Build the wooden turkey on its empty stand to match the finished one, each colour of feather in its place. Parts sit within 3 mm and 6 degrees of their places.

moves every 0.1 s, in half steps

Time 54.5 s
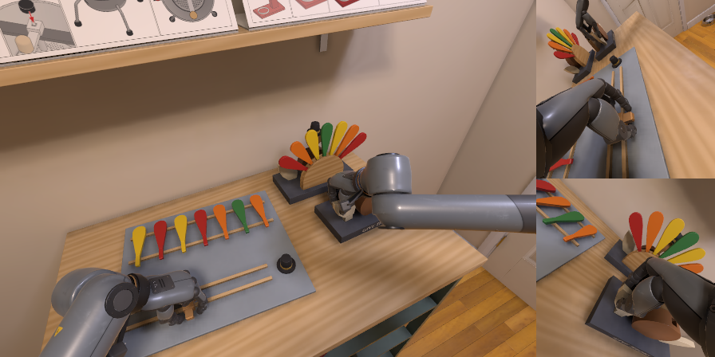C540 R540627366507600507461496592007t517533624i524556626m506557624r486543556e631574305 L451641308500600502419501442015t517476623i525432625m506456575r487460567e424598207

R511506504496500507500
R511510504498502508500
R507516504
R507520504498500500500t501518494
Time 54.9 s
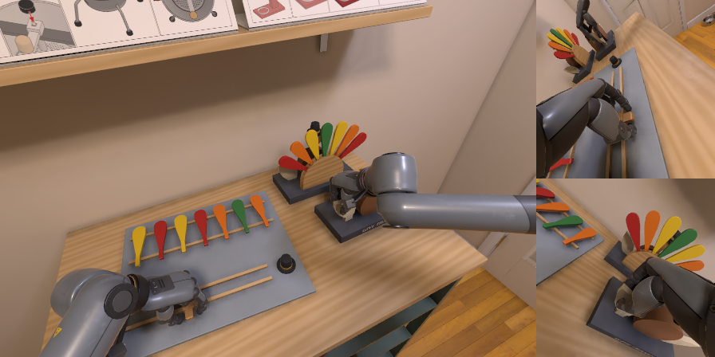C540 R540627366502600506461495592007t517533624i524556626m506557624r486543556e632574304 L451641307500600502419501442015t517476623i525432625m506456575r487460567e424598207

R507522504
R501502504500500500500
hold
hold
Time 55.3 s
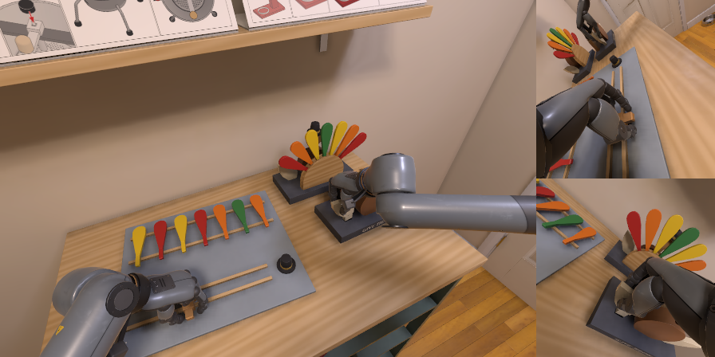C540 R540627366502600506461495592007t516533624i524556626m506558625r486543556e632574304 L451641308500600502419501442015t517476623i525432625m506456575r487460567e424598207

hold
hold
hold
R500496500 L500500500
